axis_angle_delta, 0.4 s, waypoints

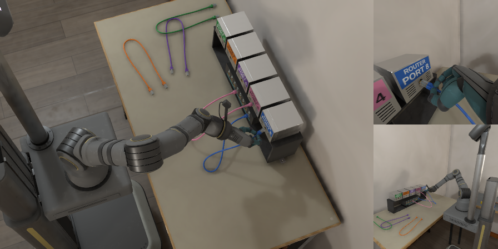R 613 -83 936, 80 16 -57, 23 -97 5, 0, tips 15 32 91, 16 47 92, 6 37 53. Base. Camera 133 -627 2351, 17 42 -89, 94 -35 2

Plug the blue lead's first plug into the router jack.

position: 0.1 -0.5 -0.1; gripper: 0.0; thumb: 0.4 2.7 -2.5; index: 0.7 -2.7 -2.6; middle: 0.0 0.0 0.0
base: 0.0 0.0 0.0
